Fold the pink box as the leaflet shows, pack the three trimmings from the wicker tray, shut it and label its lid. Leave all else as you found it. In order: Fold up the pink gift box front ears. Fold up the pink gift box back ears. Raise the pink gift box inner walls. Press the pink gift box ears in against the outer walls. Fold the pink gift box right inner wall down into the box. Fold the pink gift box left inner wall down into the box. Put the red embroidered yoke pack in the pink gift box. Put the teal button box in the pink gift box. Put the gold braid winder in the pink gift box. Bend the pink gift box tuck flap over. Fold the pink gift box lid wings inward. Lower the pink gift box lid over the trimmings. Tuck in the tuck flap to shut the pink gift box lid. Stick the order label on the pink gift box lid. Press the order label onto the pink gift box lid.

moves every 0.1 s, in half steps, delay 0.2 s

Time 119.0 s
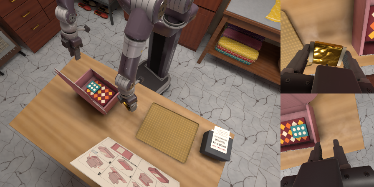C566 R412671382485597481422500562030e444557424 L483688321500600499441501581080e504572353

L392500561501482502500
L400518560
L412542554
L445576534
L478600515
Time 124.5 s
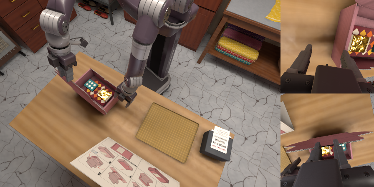C566 R422641332480595475422500563029e456568409 L476697327470595497425479562070e511581356

R538538553
R538558553505500496500
R533576548
R523586536
R515582524504500498500
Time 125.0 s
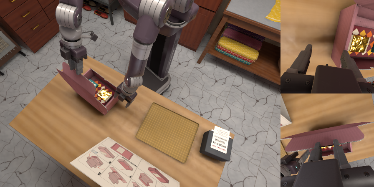C566 R431647344481595476422500563029e461558414 L476697327470595497425478562070e511581356

R505576511504500498500
R496568502
R486554489501500497500
R483542482
R485526487
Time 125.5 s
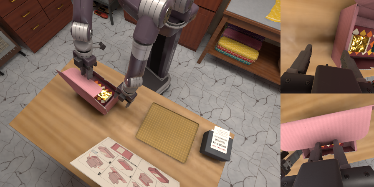C566 R434665347482596478422500563029e460565410 L476697327470595498425478562070e511581356

R494510496
R498500501500500500500
hold
R500500500
R502498504
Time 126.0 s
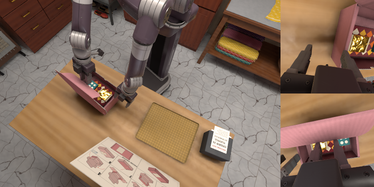C566 R431670344483596478422500563030e458571408 L476697327470595498425478562070e511581356

R508478518
R514454540
R510432564
R494426582
R461436591
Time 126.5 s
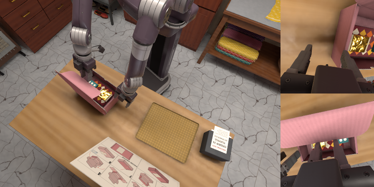C566 R433666348483596478422500563029e460565411 L476697327470595498425478562070e511581356

R431458594501498497504 L501502502
R413480589501492497500 L504484498497504497500
R404494584500488496509 L506460493495508498500
R402510578500486496500 L509436482495512498500
R399522571498484496509 L513422472495514498500
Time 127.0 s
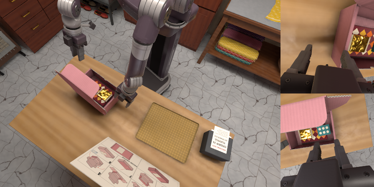C566 R422653369485596477420502561034e454549426 L476696326471596497425479563070e511580356

R397534548498484496500 L517426457495514498500
R396540517498486496509 L517434441495512498500
R404542469498486496500 L514446430497512499500
R419540430498486496509 L506456422497512499500
R431538413498484496500 L490466421497514497500
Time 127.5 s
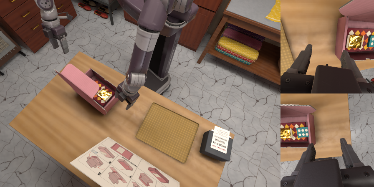C566 R394661383494596474413507548061e432560431 L479677315471596496434483573070e516567354

R442532417497486497500 L472474425495514498500
R454524433495486498500 L459484435496512500500
R466518450495486498500 L452490445496512500500
R482508475 L458494458496512500500
R495502494 L469496470494512501500
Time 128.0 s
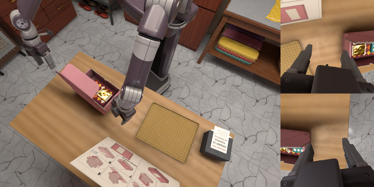C566 R377670364502596472407512535070e423588423 L473671295471596497443485581070e513574346

R502496499498500501500 L484496485
hold
hold
R502500504 L499498503
R503500503 L497498503
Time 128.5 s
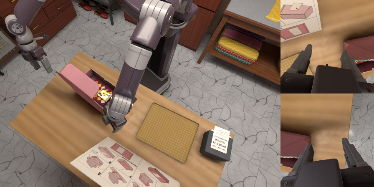C566 R376670361503596471406512533070e422591422 L467670290471596497448488585070e511578344

R515498504 L493498510500502500500
R529496506 L490498520
R535496514 L499496531
R538498524 L511496539
R535498528 L518498538
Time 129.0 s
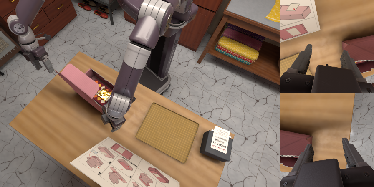C566 R378671361502596471406512533070e424587422 L466670291471596497449488585070e510577345

R533500524501502497500 L514500540
R545500521501504497500 L508502551503498501500
R561502518500508496500 L503502563504494500500
R577502509499512494500 L491502575505486502500
R575506500499516494500 L482506575505482502500
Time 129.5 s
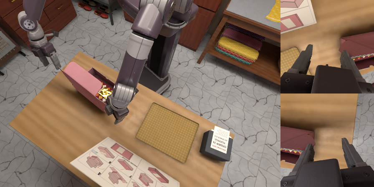C566 R388670368502596471407512535068e429573424 L469670302471596496448488585069e512569352

R558506493495518494500 L478506557505482506500
R539504489490520493500 L480504538505482511500
R530502488487520495500 L480502529502482514500
R529502491487518495500 L482502528502482514500
R529502491486520493500 L483502525503478516500
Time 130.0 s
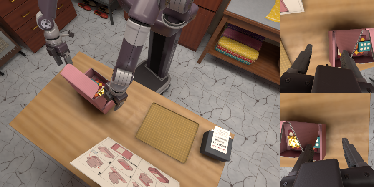C566 R403672367502595467413518547069e434568423 L466671315468595495438483576070e510565358

R523502492486520493500 L487500519503480516500
R501498502495506498500 L499498503501494506500
R480494514506488504500 L515496484497512495500
R469494519511478506500 L524494476496522486500
R466494518511478506500 L527494472498524486500
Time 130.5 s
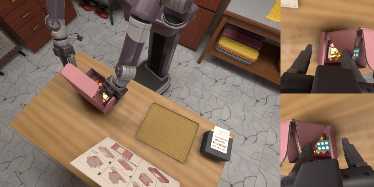C566 R407672365500591459421525556069e436567424 L463672319460591491430475567070e512566360

R461494516511478506500 L524494467496522486500
R457494511510480507500 L521494459495520489500
R453496508507480506500 L520494458496520491500
R453494504507482506500 L515494456497518493500
R457488483 L492488455497508495500
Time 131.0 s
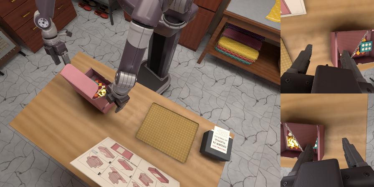C566 R397671369502595468410516541070e431571425 L469671310468595496443484580070e512567354

R464482461502502499500 L469482457501498497500
R486486456500518496500 L459486477504484500500
R506494464501528493500 L462494500507474501500
R513498481499520494500 L477496508505478502500
R508498494
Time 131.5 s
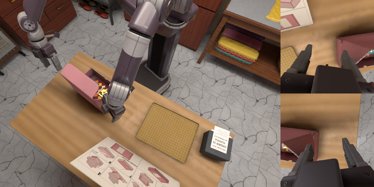C566 R388669361502596471411515543070e429578421 L463669300471596497441485580070e508571350

hold
hold
R514498491501512497500 L485502516503488501500
R527498481501522493500 L473502528506478499500
R532498483501524493500 L475500531507476501500
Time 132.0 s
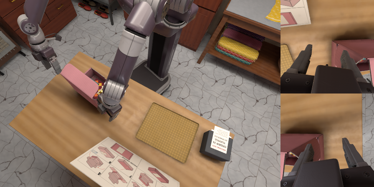C566 R389669359503596471414517548070e429579421 L461668301471596497436483575070e508571350

R529500491499520494500 L481500526505480502500
R523500494 L488500521
R516498492 L490498516
R514498498 L493498514502500499500
R515500504 L499500516
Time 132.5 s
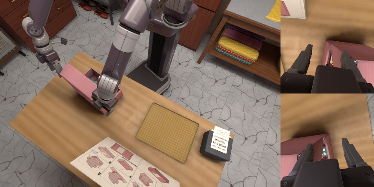C566 R395669356502596471424521562068e432578418 L456669307471596496425480562068e505570353

R519500509499500498500 L504500522
R522502514 L508502527
R531504523 L514504535
R537510532 L522510543
R543518542 L529520553
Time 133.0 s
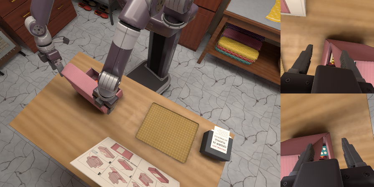C566 R397669357501596471425520563067e434575419 L458669309472596495424481562067e505568355

R548530546 L531530558
R550542550 L535544561
R549554548 L531554558
R543562540 L525562550
R536562530 L519564542502502499500
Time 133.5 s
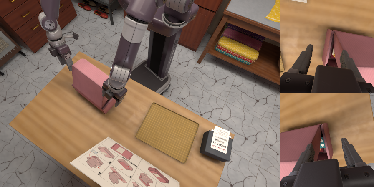C566 R406673368501595470425521563067e436568422 L467673320471596495424480562067e509565359

R527554521 L513554534503502501500
R521538512 L506538523
R516520506 L501520517
hold
hold
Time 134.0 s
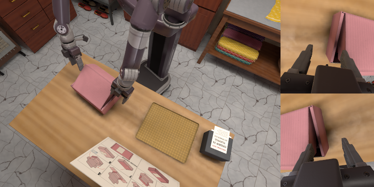C566 R412686376502596471425521563067e436572422 L473686327471596495424480562068e510571360

hold
R502502504 L502502504
R495500509 L508502498
R491498513 L513500494
R487488515 L516500492
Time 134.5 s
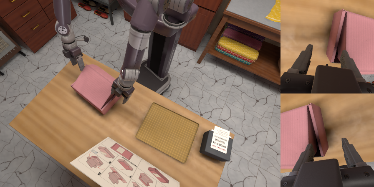C566 R412687376502596471425521563069e435573422 L473687328471596496424480562069e511572360

R489456514 L512504492
R492422510 L503508497
R493402508 L497514499
R494402507501496502500 L496518500
R502402504503482507500 L495520498
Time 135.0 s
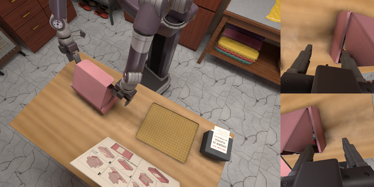C566 R410678379503596471425521562070e435566426 L475688326471596497425479562070e512573358

R512408497505464515500 L495520498
R536434479506446523500 L496514500
R561464461508432532496 L498508501
R577490451509426533500 L500502500
R581500447507424534497 L500500500
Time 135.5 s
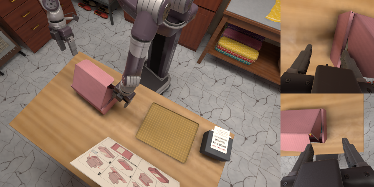C566 R412656378499596474411511543070e444551431 L474693325471596497424479562070e510578357

R580504450506426532500
R578506450506428532497
R573506453506428532500
R568504456506426532500
R555504466508426532500
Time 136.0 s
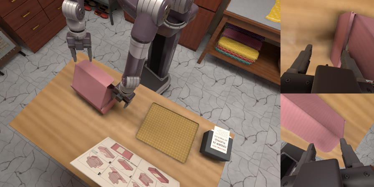C566 R432656364486596476404480478060e459551423 L474694325471596497425479562070e510579357

R541502474507432530500
R520500486502456519500
R507498497
hold
R500498504500502500500
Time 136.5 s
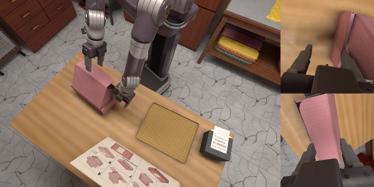C566 R444657354477593471441463428060e468553419 L474694325471596497425479562070e510579357

hold
hold
R483516483 L498510501
R469532466 L497520497
R473538471 L497524497
